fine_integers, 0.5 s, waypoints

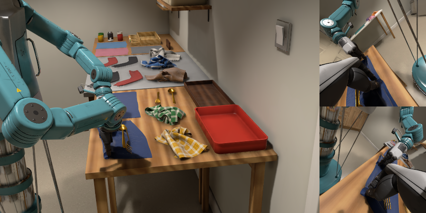R 361 -121 22, -1 0 -100, -4 100 0, 0, tips 15 37 125, 17 50 125, 6 45 63. L 354 28 23, -1 0 -100, -3 100 0, 0, tips 16 -40 125, 17 -54 126, 6 -45 62. Base. Camera 347 -1220 603, 17 92 -37, 98 -19 -3
36106,-12100,2208,576,-31342,-37,0,1499,3716,12480,1673,5044,12534,630,4491,6260,35354,2819,2318,547,-31344,-2,0,1579,-3970,12512,1729,-5398,12640,646,-4498,6248,0,0,0

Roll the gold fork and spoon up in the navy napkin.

35999,-12295,2091,585,-31373,-40,0,1599,4516,12080,1773,4544,12234,630,4391,6760,35169,3029,2192,537,-31426,-16,0,1579,-4670,12112,1729,-4598,12240,646,-4398,6748,-2,-5,0
